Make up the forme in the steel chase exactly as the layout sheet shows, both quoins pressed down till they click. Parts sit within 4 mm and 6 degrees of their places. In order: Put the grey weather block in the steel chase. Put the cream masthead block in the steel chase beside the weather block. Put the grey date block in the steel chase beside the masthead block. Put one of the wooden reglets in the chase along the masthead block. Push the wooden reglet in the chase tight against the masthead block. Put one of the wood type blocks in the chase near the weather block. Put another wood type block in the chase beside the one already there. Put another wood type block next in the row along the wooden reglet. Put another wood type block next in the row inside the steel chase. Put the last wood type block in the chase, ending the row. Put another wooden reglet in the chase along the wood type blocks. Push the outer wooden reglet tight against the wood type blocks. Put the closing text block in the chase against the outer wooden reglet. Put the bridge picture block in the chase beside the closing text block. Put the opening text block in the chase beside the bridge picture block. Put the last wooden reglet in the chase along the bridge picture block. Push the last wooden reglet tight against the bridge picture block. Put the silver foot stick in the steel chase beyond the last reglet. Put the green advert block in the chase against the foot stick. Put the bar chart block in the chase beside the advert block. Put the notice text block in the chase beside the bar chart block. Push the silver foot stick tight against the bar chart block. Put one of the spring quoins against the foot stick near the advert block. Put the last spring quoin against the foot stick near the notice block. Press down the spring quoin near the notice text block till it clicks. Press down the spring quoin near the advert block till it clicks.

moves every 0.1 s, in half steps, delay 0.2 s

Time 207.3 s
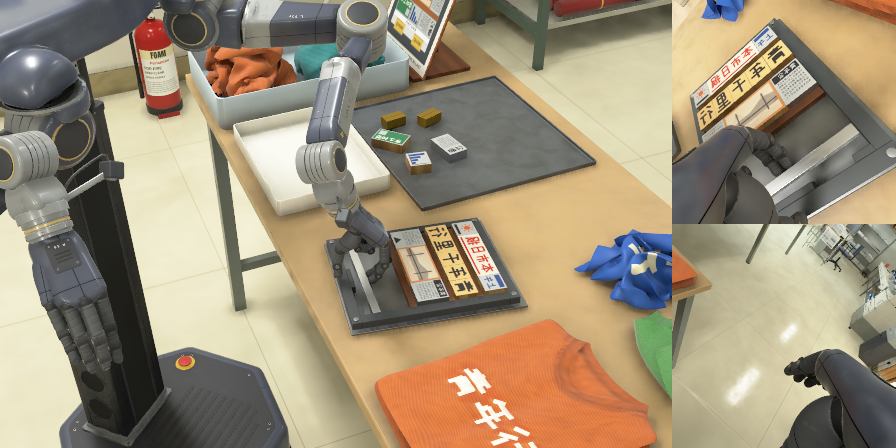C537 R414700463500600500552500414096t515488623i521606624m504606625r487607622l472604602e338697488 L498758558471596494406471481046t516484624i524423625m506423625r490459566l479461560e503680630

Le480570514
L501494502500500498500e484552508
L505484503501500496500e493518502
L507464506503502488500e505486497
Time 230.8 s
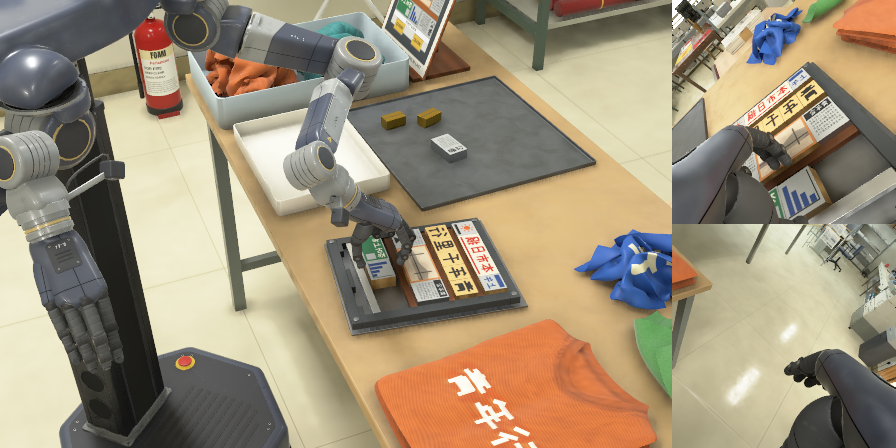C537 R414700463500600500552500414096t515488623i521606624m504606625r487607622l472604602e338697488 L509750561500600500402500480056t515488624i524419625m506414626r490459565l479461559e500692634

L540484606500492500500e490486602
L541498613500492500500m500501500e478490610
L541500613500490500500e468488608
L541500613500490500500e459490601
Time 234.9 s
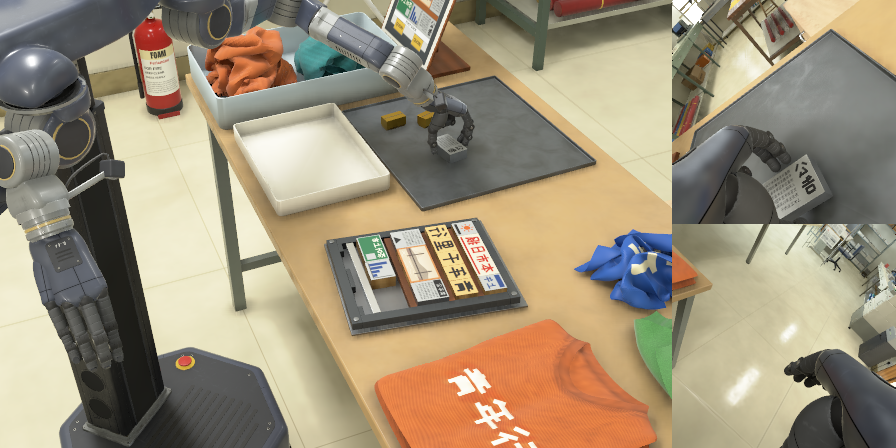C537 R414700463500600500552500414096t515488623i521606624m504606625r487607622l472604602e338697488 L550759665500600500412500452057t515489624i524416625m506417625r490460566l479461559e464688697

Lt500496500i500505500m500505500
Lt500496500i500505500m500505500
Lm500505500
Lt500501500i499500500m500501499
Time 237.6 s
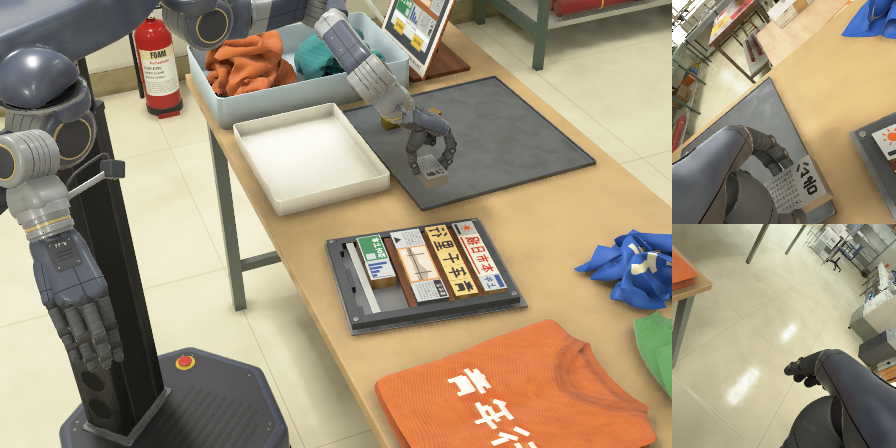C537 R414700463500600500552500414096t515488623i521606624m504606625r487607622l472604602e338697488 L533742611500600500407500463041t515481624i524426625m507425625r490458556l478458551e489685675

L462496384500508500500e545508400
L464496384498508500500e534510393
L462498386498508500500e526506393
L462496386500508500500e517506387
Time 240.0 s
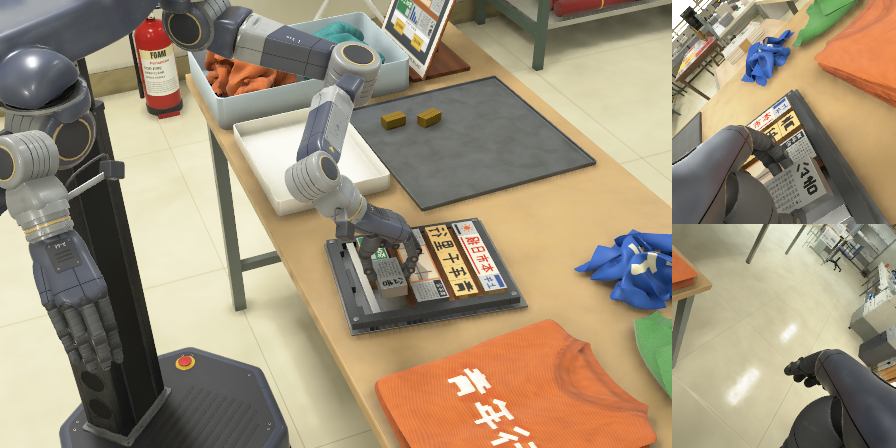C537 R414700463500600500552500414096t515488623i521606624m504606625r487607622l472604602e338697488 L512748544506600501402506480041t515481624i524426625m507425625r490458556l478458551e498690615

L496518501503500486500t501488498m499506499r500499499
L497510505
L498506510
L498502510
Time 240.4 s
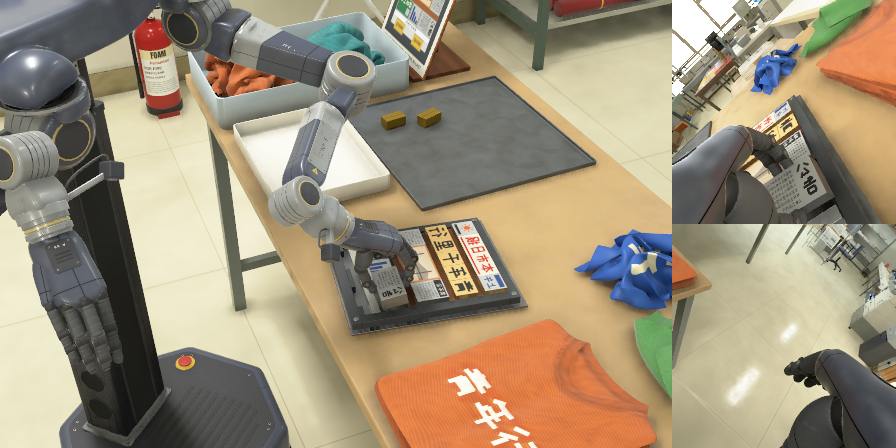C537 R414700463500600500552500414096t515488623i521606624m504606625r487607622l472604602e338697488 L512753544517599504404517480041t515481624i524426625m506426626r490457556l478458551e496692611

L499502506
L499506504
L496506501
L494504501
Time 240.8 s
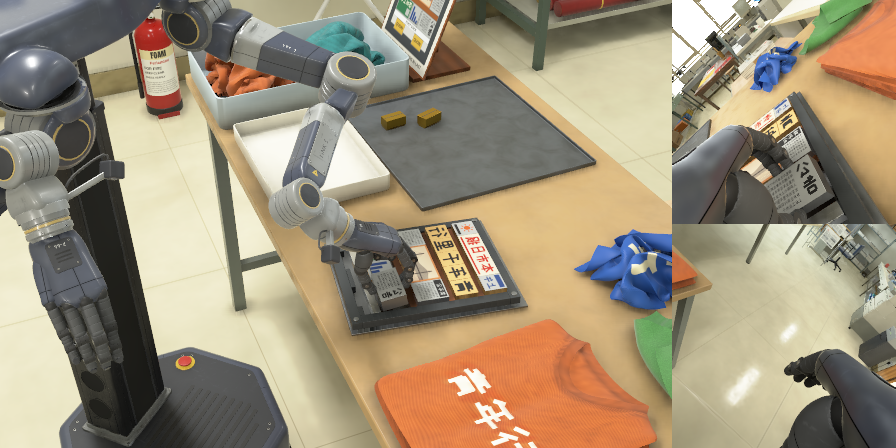C537 R414700463500600500552500414096t515488623i521606624m504606625r487607622l472604602e338697488 L512754545516599504404517480041t516481624i524426625m506426626r490457556l478458551e496693612

hold
L498498501497500503500
L500500502496500507500e503496505
L501500502498500510500e504494507
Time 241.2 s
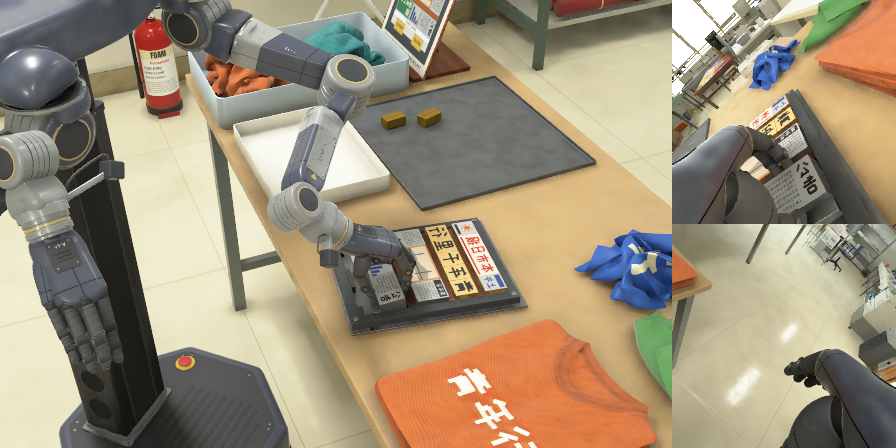C537 R414700463500600500552500414096t515488623i521606624m504606625r487607622l472604602e338697488 L511756545515599503403516480041t516481624i524426625m506426626r490457556l478458551e496694612

L503500503498500510500
L501500502498500510500
L503500503498500510500
L503500503498500510500
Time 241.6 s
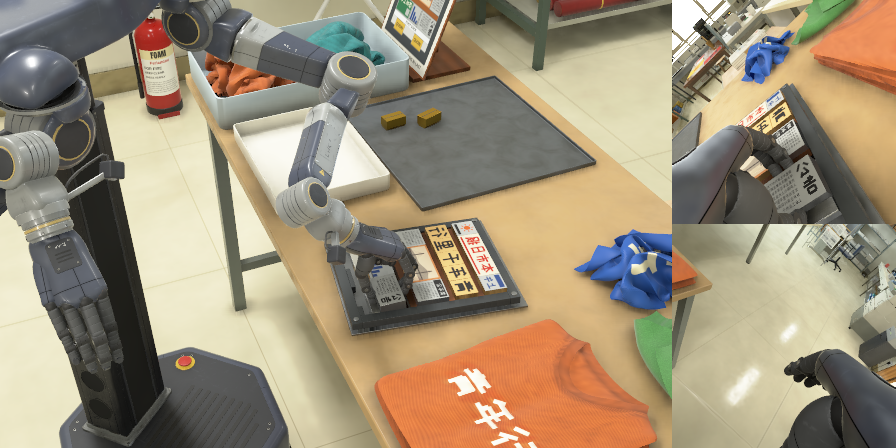C537 R414700463500600500552500414096t515488623i521606624m504606625r487607622l472604602e338697488 L511757545508600502402508479041t516481624i524426625m506426626r490457556l478458551e496694614

L501500502498500510500
L501500502498500508500
hold
hold
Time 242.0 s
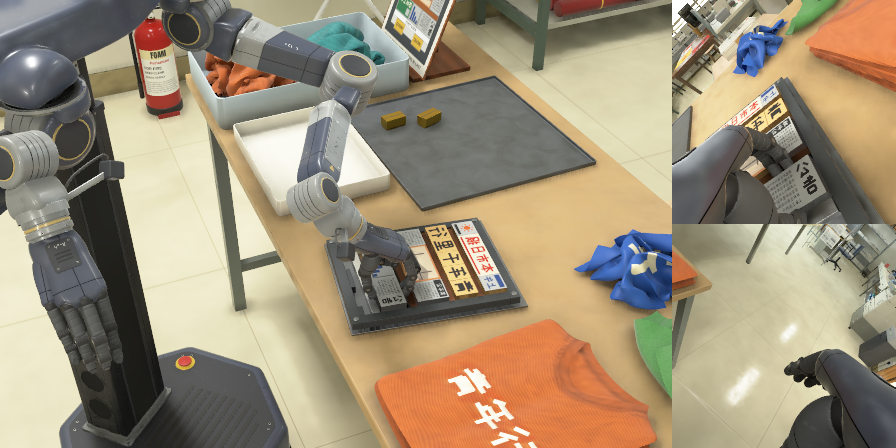C537 R414700463500600500552500414096t515488623i521606624m504606625r487607622l472604602e338697488 L512757545501600500402501479041t515481624i524426626m506426626r490457556l478458551e497694616

L499500504t500491499i499504499m500504499
Lt500497500i500502500m500501500
Lt500501500i500499500m500499500
L500500502500500500500t500502500i500498500m500498500
Lt500503500i500497500m500497500
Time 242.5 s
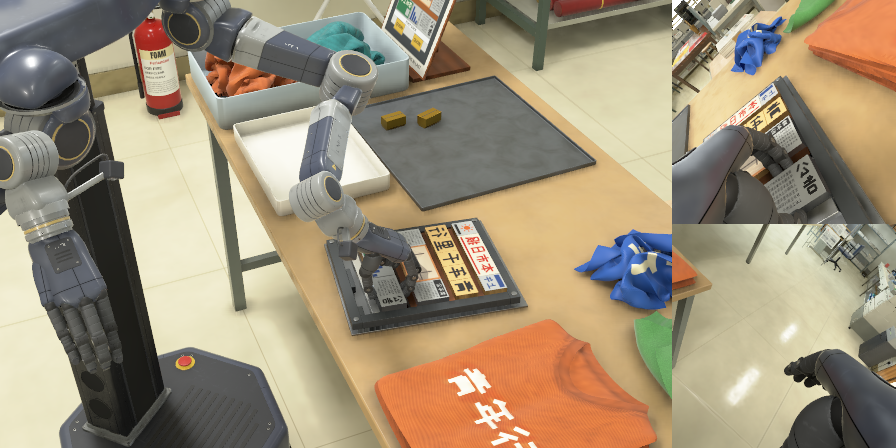C537 R414700463500600500552500414096t515488623i521606624m504606625r487607622l472604602e338697488 L512757545500600500402500479042t516482624i524425626m506425626r490457556l478458551e497694616

Lt500504500i500496500m500496500
Lt500506500i500495500m500494500r500502504l500501504
Li500497500m500494500l500501503
Lt499504500m500494500r500502507l501502506
Lt499500500m500494500l500500503
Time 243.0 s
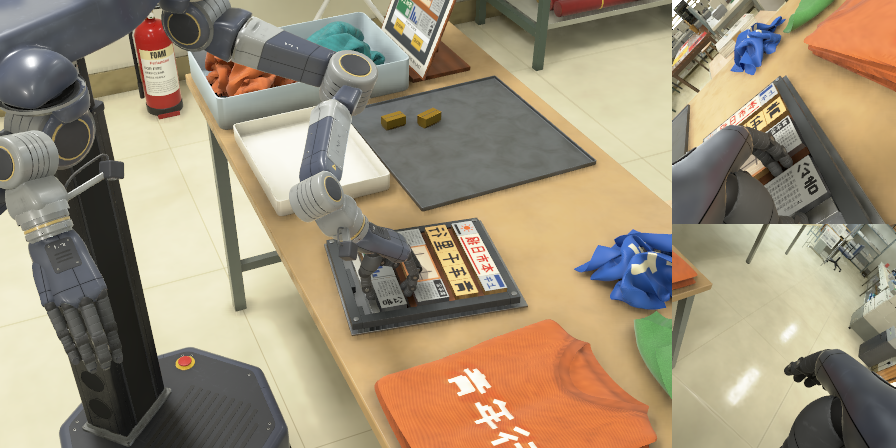C537 R414700463500600500552500414096t515488623i521606624m504606625r487607622l472604602e338697488 L512757545500600500402500479051t515487624i524420626m506422625r490458558l478459553e497694616

Lt500499500m500494500r500500504l500500503
Lt500498500m500494500r500500502l500500502
Lm500493500r500500502
L501496504r500500502
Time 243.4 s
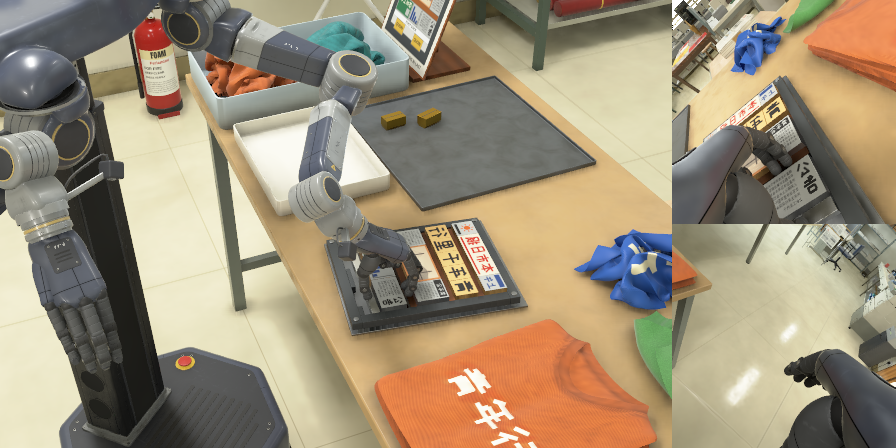C537 R414700463500600500552500414096t515488623i521606624m504606625r487607622l472604602e338697488 L512757545500600500402500479053t515488624i524419626m506420625r490459564l478460557e497694616

L501490504l501500501
L497480505501500494500m501495501
L489472510503500486500
L478476515505500472500m500503501l500501501e500488484
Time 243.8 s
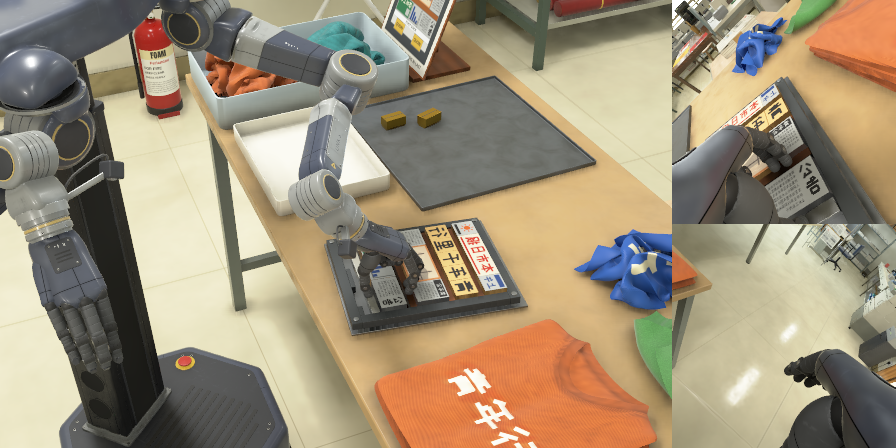C537 R414700463500600500552500414096t515488623i521606624m504606625r487607622l472604602e338697488 L512755545502600501402502479056t515488624i524419626m506415625r490459566l479460559e497694616

L470486522508502459500m500505500e494492472
L468496521510502459500
L473506518508500467500m500502500
L485518513505500481500
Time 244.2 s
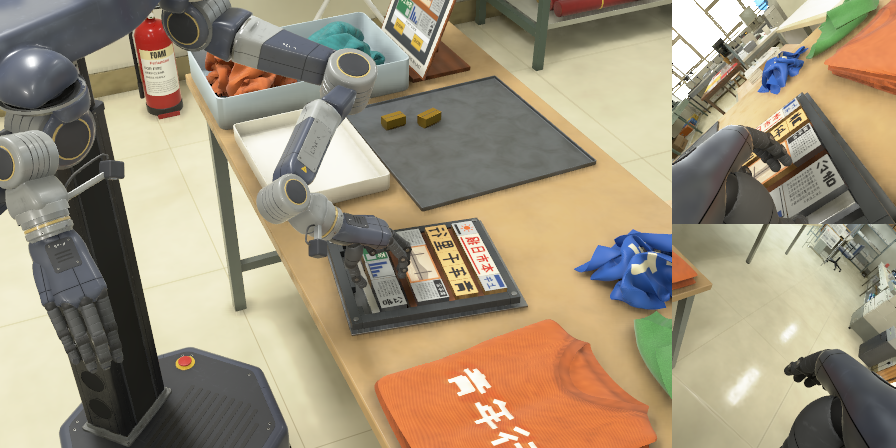C537 R414700463500600500552500414096t515488623i521606624m504606625r487607622l472604602e338697488 L507752549528596506406529481054t515487624i524419626m507418625r490459566l478461560e496693611

L496524507502500492500
L499520504
L500514502
L502508500
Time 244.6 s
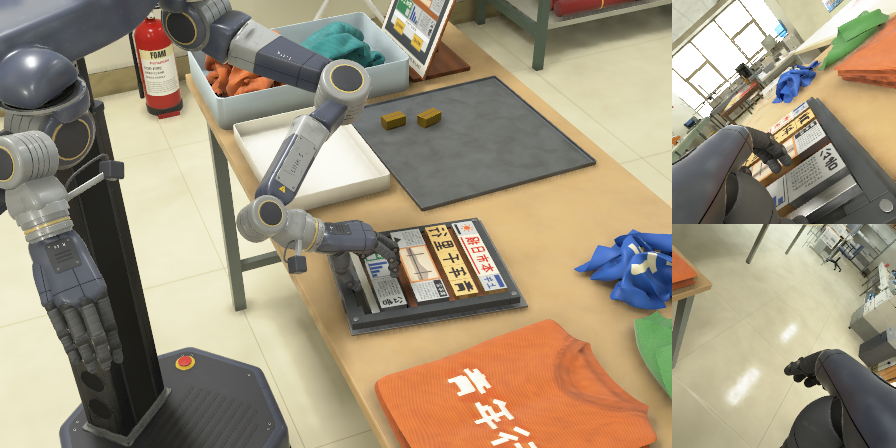C537 R414700463500600500552500414096t515488623i521606624m504606625r487607622l472604602e338697488 L506756551537593508409538481054t515487624i524419626m507419626r490459566l478461560e494696609

L505502503
L509500504t500502500
L511498505
L513498505
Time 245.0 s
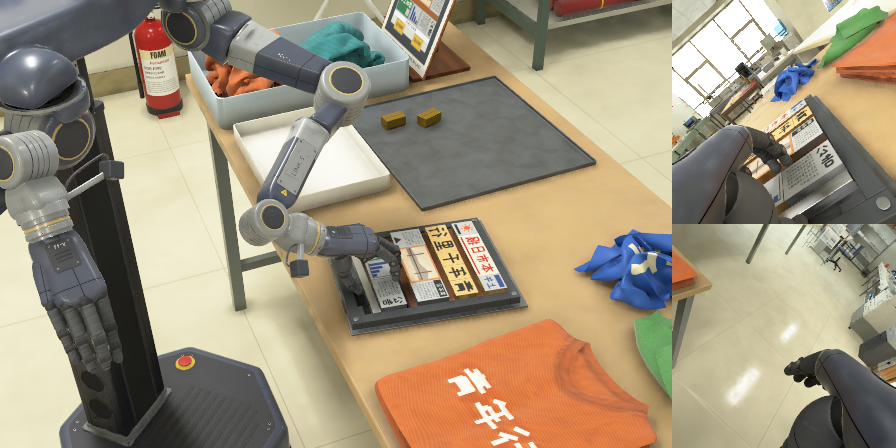C537 R414700463500600500552500414096t515488623i521606624m504606625r487607622l472604602e338697488 L507757551537593508409538482054t515487624i524419626m507419626r490459566l478461560e494696609

L513498505
L511500505t501498500
L509500504t501497500
Lt501496500
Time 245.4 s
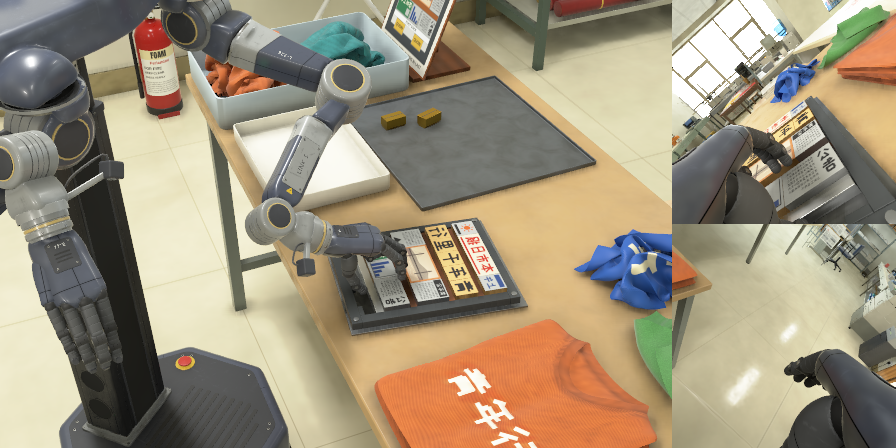C537 R414700463500600500552500414096t515488623i521606624m504606625r487607622l472604602e338697488 L509757551537593508409537482056t515490624i524419626m507419626r490459566l478461560e494696610

Lt501495500
Lt501494500
hold
Lt501493500
Lt501493500
Lt501492500
L495500503
L489500502t501492500e500494492
L486500499t501493500e498496489
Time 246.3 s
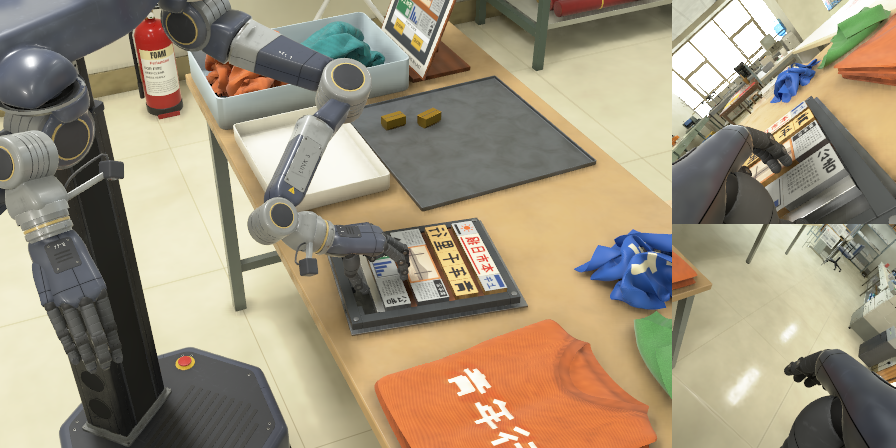C537 R414700463500600500552500414096t515488623i521606624m504606625r487607622l472604602e338697488 L510757551537593508409537482056t515489624i524419626m507419626r490459566l478461560e494696611

L484496498
L490482500499500504500
L495466503497500512500t499503500
L503444513494500523500t499505500
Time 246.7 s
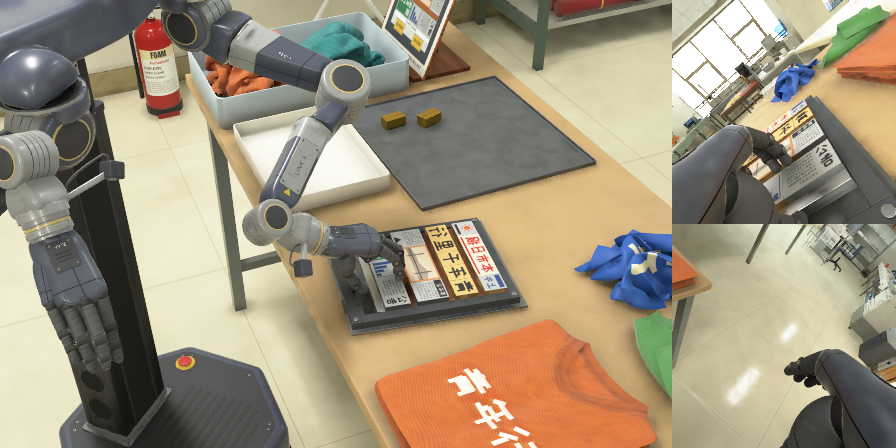C537 R414700463500600500552500414096t515488623i521606624m504606625r487607622l472604602e338697488 L507756551536593508409537482048t516482624i524419626m507419626r490459566l478461560e494695609

L512430528492500533500e532462565
L524444563493498529500e529468591
L530468598495494519500e519484611
L533486613498494510500t500501500e507488617
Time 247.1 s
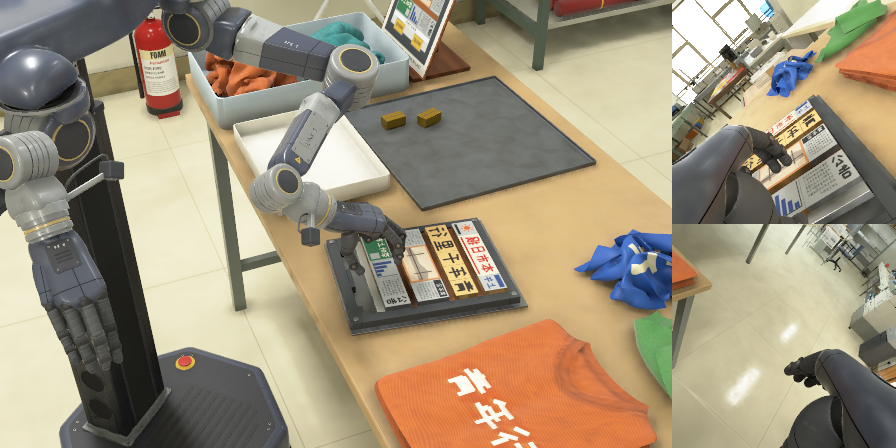C537 R414700463500600500552500414096t515488623i521606624m504606625r487607622l472604602e338697488 L508744555519598504404519480052t515486624i524419626m507419626r490459566l478461560e500688624

L532496617499494504500e496488618
L530500616499494504500e484488618
L530498616499494504500e473482619
L527498618501492504500e463480619
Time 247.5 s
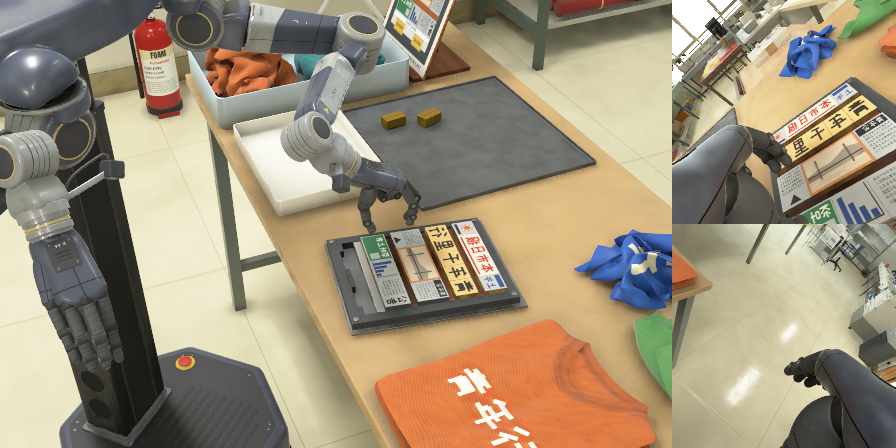C537 R414700463500600500552500414096t515488623i521606624m504606625r487607622l472604602e338697488 L515742580511599502404511475053t515487624i524419626m507419626r490459566l478461560e500686651

L523500619501492504500e452478614
L521500618500494502500e440474611
L519498618500494502500e430474604
L517498619499494504500e420474594
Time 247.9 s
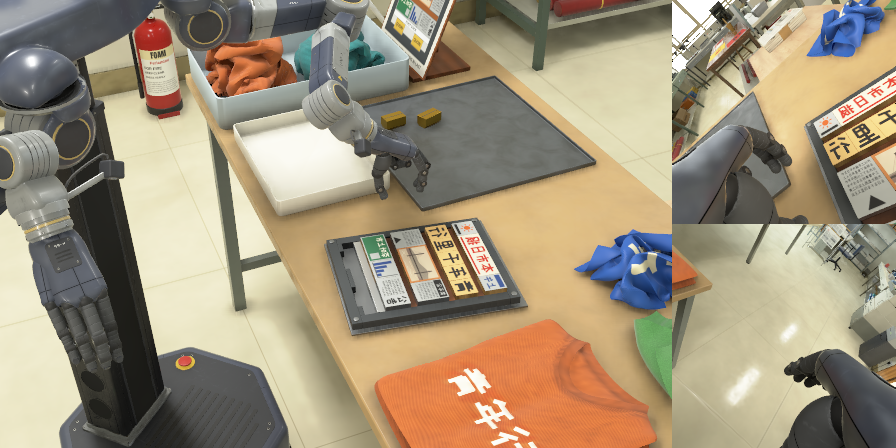C537 R414700463500600500552500414096t515488623i521606624m504606625r487607622l472604602e338697488 L521742606508600503405508470053t515487624i524419626m507419626r490459566l478461560e489681677

L515498619499494504500e414470586
L508500619500492502500e408472577
L504498620500492502500e405472563
L500498619500494502500e403468553
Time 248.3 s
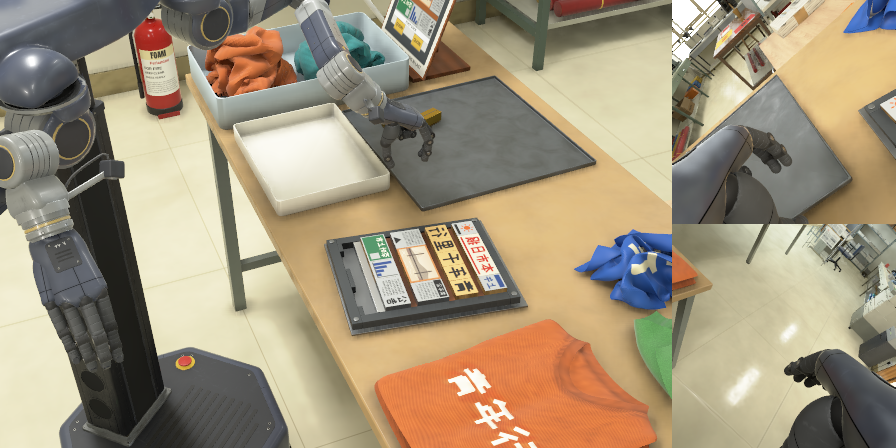C537 R414700463500600500552500414096t515488623i521606624m504606625r487607622l472604602e338697488 L525742632505600502406506466053t515487624i524419626m507419626r490459566l478461560e470674697

L496498620500494502500e403466543
L492498619497494503500e404464532
L488500618497494503500e410466524
L486498618500494502500e421468514
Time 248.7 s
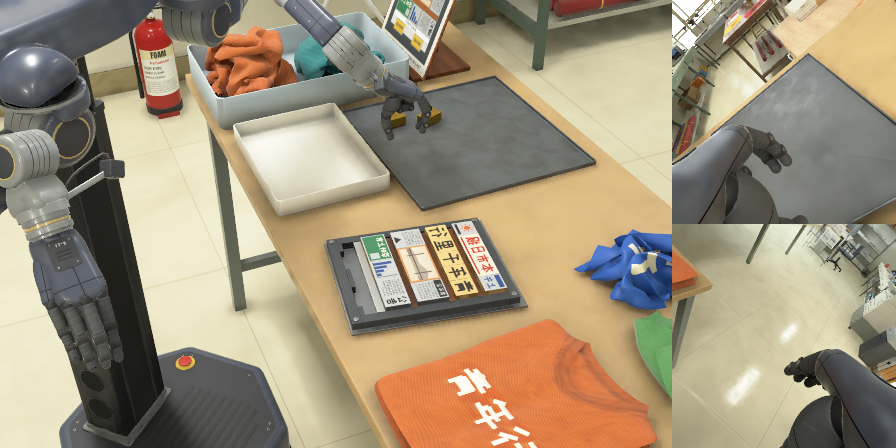C537 R414700463500600500552500414096t515488623i521606624m504606625r487607622l472604602e339697488 L525742659503600502408503461053t515487624i524419626m507419626r490459566l478461560e448667707

L485500616500494502500e437454505
L486504610500494502500e468430494
L489508598500494502500e488434491
L493518562e495478497
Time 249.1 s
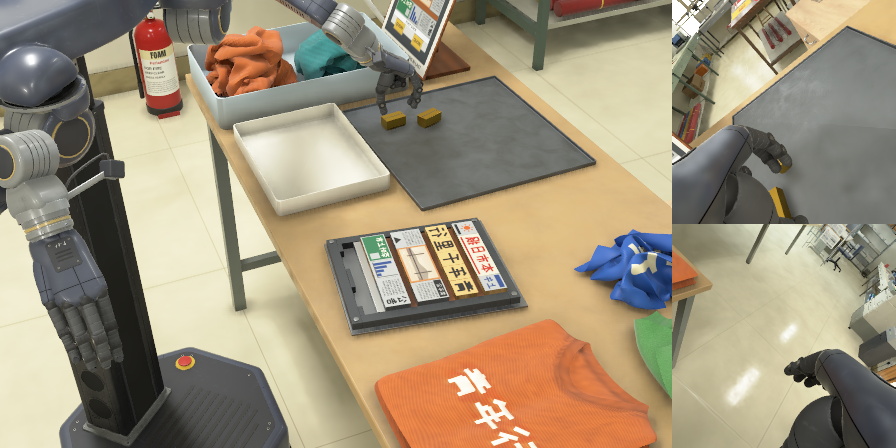C537 R414700463500600500552500414096t515488623i521606624m504606625r487607622l472604602e339697488 L522742685501600500410501457053t515487624i524419626m507419626r490459566l478461560e435656708

L496528524500498500500e497514503
L499520504
hold
hold
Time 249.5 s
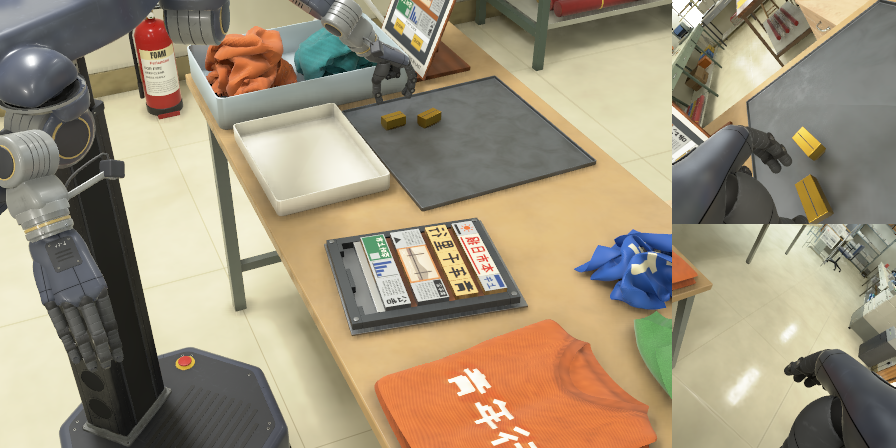C537 R414700463500600500552500414096t515488623i521606624m504606625r487607622l472604602e339697488 L521747696500600500411500455053t515487624i524419626m507419626r490459566l478461560e434655708

L498498500
hold
hold
L499500498
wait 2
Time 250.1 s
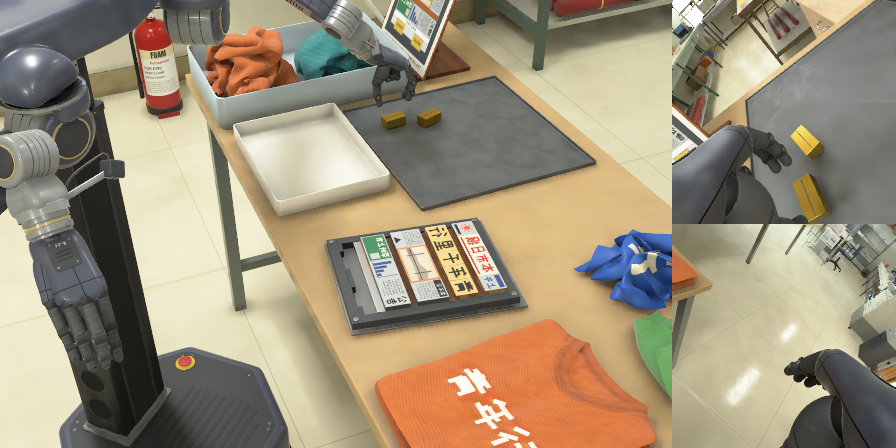C537 R414700463500600500552500414096t515488623i521606624m504606625r487607622l472604602e339697488 L521747696500600500411500455053t515487624i524419626m507419626r490459566l478461560e434655708

hold
L498512500t500505500i500495500m500495500
L498528500500498500500
L498540500
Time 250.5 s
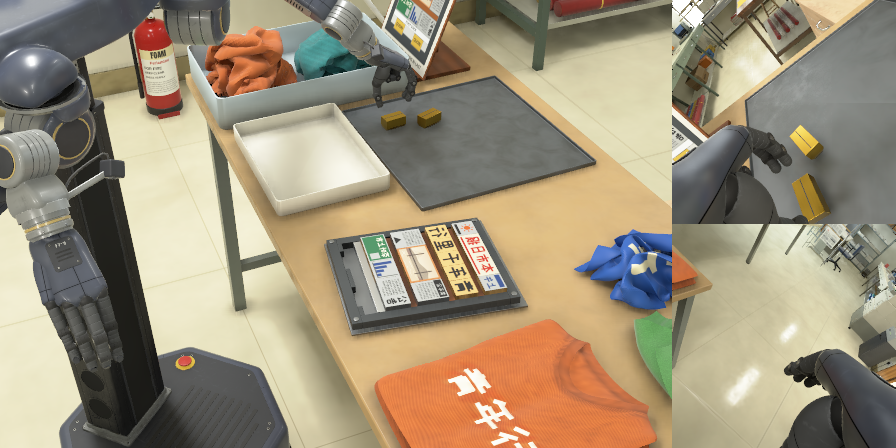C537 R414700463500600500552500414096t515488623i521606624m504606625r487607622l472604602e339697488 L521748695500600500411500455055t515488625i524418626m507418626r490459566l478461560e435656708

L498542500
L498534500
L500524502
L500512500
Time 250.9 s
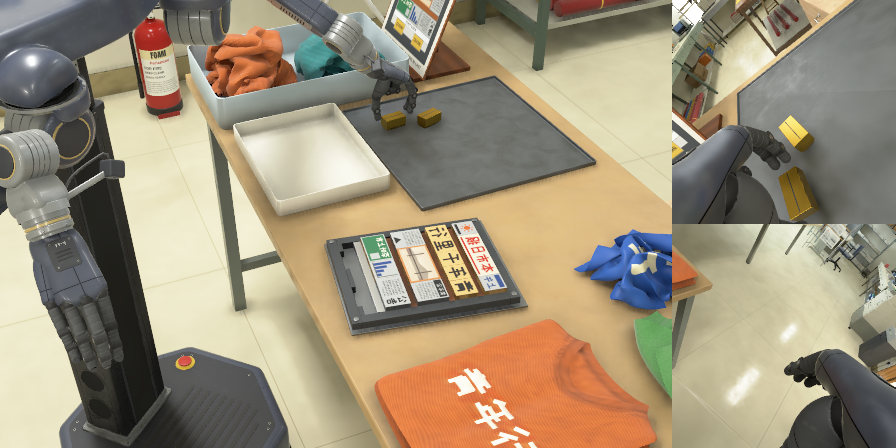C537 R414700463500600500552500414096t515488623i521606624m504606625r487607622l472604602e339697488 L521757695500600500411500454063t515492624i524415626m507414626r490459566l478461560e435664709

L498502500
hold
hold
Lt500495500i500504500m500504500
Lm500505500
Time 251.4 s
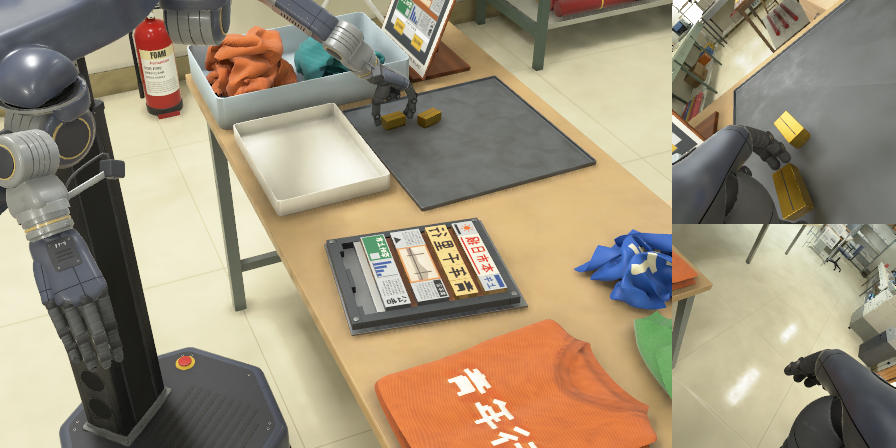C537 R414700463500600500552500414096t515488623i521606624m504606625r487607622l472604602e339697488 L521758695500600500411500454063t515492624i524415626m507414626r490459566l478461560e435666709

Lt500495500i500504500m500505500
Lt500496500i500505500m500505500
Lt500496500i500505500m500505500
Lt500496500i500505500m500506500
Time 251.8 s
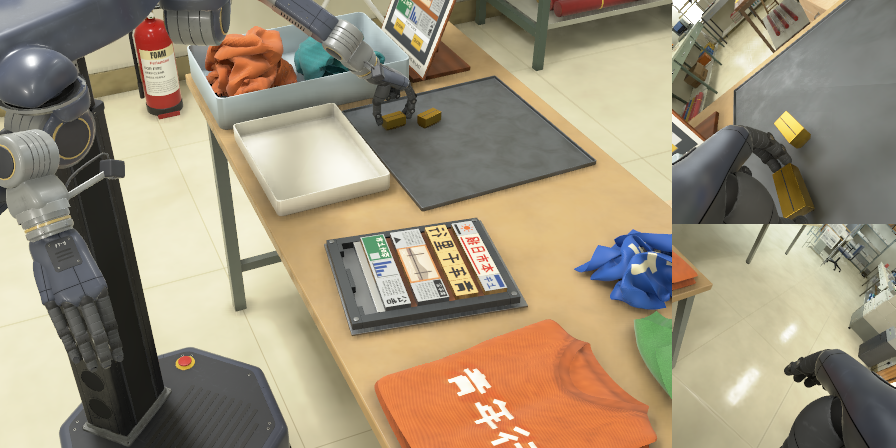C537 R414700463500600500552500414096t515488623i521606624m504606625r487607622l472604602e339697488 L521758695500600500411500454052t515487625i524419626m507419626r490459566l478461560e435666709

Lt500496500i500506500m500506500
Lt500498500i500501500m500501500
Lt500493499i499502499m500502499r500500499l500499499
Lt501488498i499504499m499504498r500500497l501500497
Lt501488498i499505499l501499497
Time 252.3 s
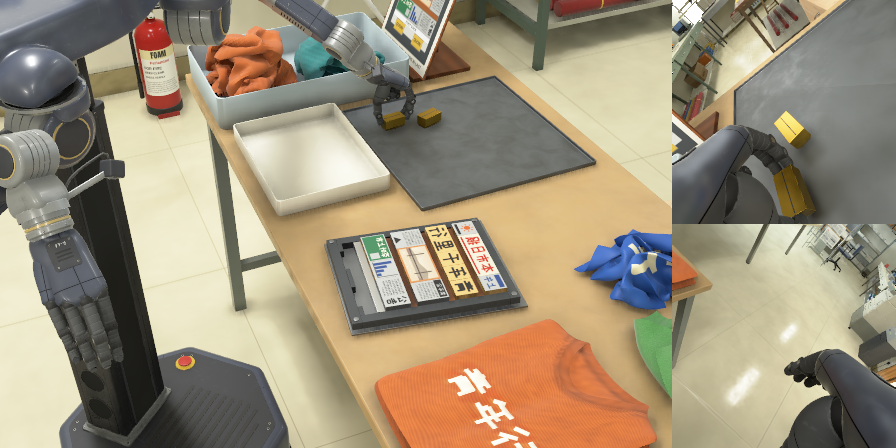C537 R414700463500600500552500414096t515488623i521606624m504606625r487607622l472604602e339697488 L521758695500600500411500454048t515486625i524423626m507423626r490459566l478461560e435666709

Lt501488498i500507499m500507498r500500497
Lr500500497l501499498
Ll500500498
Lr500500497l500500498
